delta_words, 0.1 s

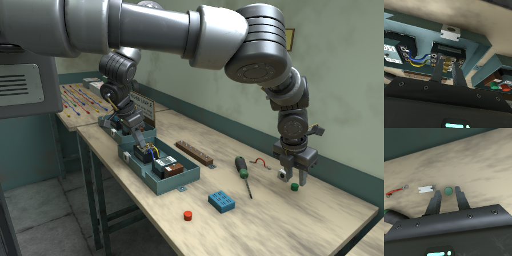R 317 411 657, 27 94 20, 59 0 -81, 34. L -175 379 824, 27 94 19, -59 0 81, 22. Camera 1272, 1 36 93, 100 -2 0

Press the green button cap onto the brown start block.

R down 18 tipaway 0 L left 3 up 21 away 7 tipnear 4 tipleft 6
